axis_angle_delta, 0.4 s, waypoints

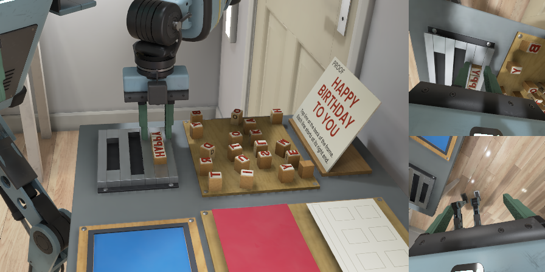R 387 -193 194, 0 0 -100, 0 -100 0, 110. L 428 140 27, 0 0 -100, 70 72 0, 32. Base. Camera 963 -470 493, -50 71 -51, 81 59 4

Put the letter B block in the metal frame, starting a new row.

right position: 0.0 0.0 0.0
left position: 0.6 3.2 3.2; rotation: -0.37 0.16 0.92 0.3
base: 0.0 0.0 0.0
